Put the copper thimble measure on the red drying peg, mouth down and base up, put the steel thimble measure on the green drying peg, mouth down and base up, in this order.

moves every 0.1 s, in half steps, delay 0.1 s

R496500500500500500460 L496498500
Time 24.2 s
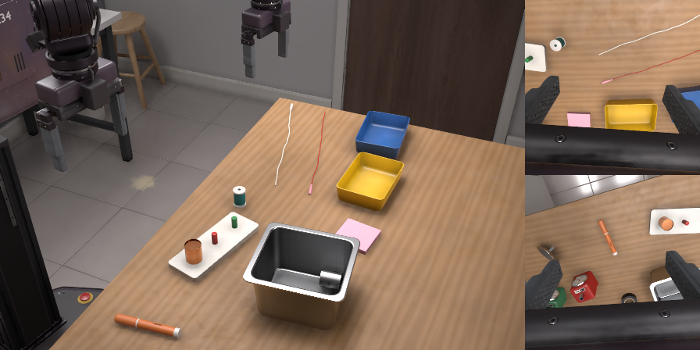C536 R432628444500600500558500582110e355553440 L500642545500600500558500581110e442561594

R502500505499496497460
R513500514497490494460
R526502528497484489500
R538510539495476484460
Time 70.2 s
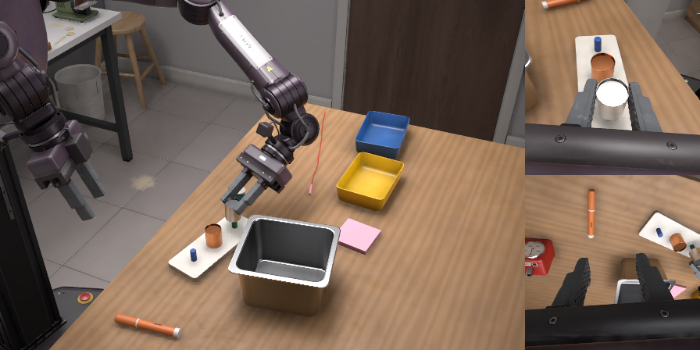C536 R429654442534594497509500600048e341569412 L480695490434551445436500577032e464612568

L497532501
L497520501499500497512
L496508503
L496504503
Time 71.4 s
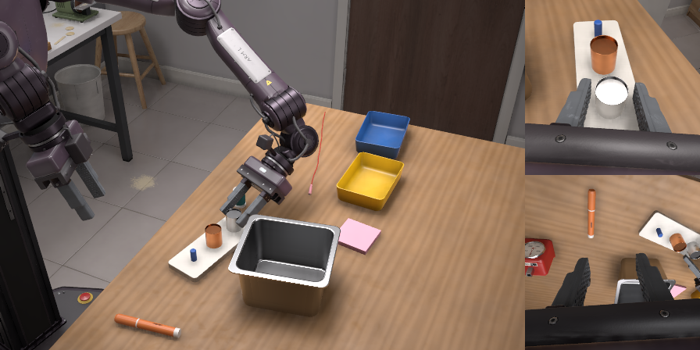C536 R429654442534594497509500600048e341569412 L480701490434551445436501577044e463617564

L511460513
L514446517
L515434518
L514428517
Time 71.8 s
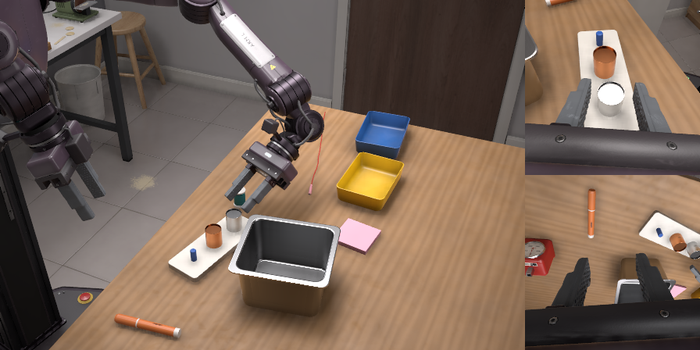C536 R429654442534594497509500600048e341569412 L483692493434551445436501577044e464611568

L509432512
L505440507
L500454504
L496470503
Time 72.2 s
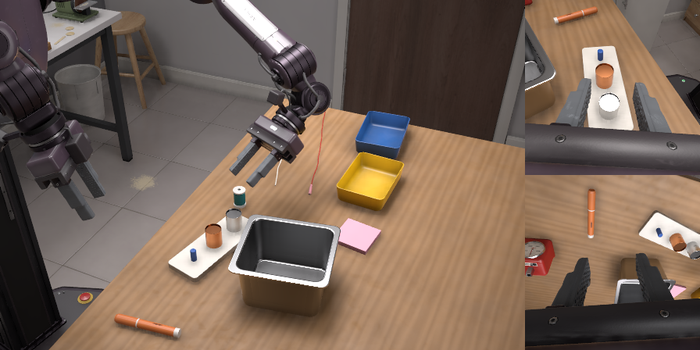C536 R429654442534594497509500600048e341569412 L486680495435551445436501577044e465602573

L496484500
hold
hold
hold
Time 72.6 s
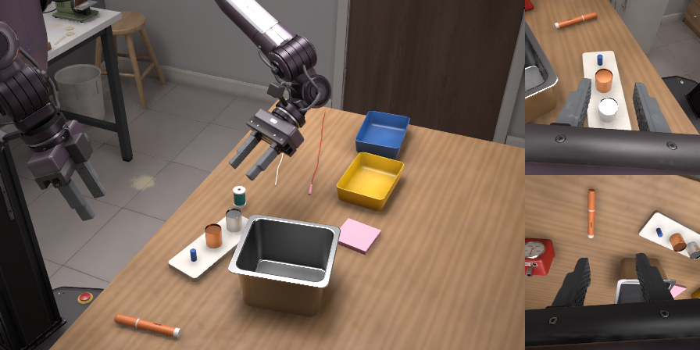C536 R429654442534594497509500600048e341569412 L486676495434551445436501577044e465600574

hold
hold
hold
hold
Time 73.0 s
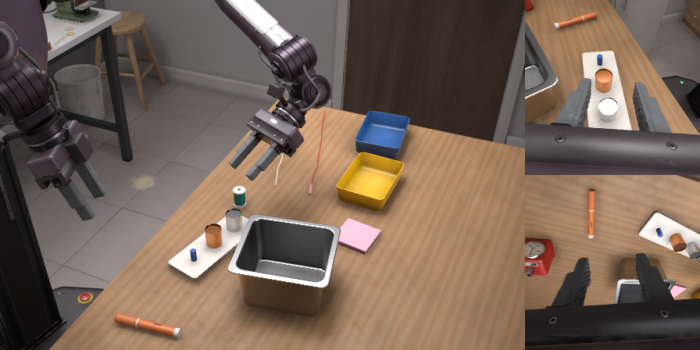C536 R429654442534594497509500600048e341569412 L486676495434551445436501577044e465600574

hold
hold
hold
hold
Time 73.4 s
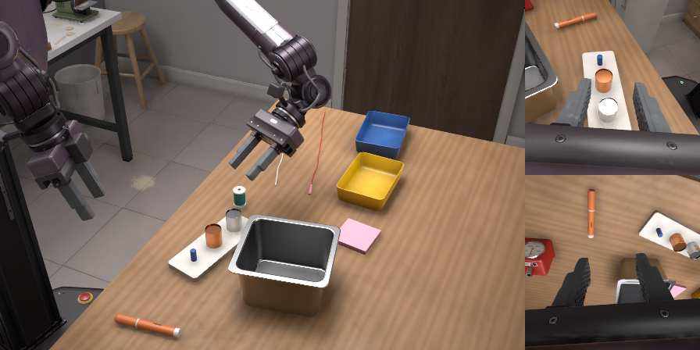C536 R429654442534594497509500600048e341569412 L486676495434551445436501577044e465600574

done
